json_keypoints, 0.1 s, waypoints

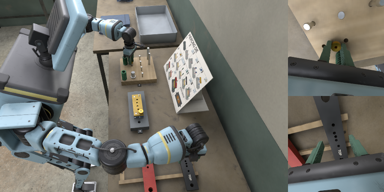R 677 -338 888, 0 0 -100, 100 0 0, 66. L 471 409 872, 0 0 -100, -50 -87 0, 24. Base. Camera 446 -709 1757, 7 66 -75, 99 -11 -1
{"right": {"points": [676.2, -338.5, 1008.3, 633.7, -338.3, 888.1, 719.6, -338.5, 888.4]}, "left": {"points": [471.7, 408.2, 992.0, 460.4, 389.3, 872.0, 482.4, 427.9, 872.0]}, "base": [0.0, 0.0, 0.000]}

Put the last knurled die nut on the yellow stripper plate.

{"right": {"points": [676.7, -337.8, 1008.3, 633.3, -337.6, 888.4, 719.2, -338.1, 888.1]}, "left": {"points": [471.2, 408.0, 991.5, 466.2, 399.5, 871.5, 476.1, 417.1, 871.5]}, "base": [0.3, 0.2, 0.000]}
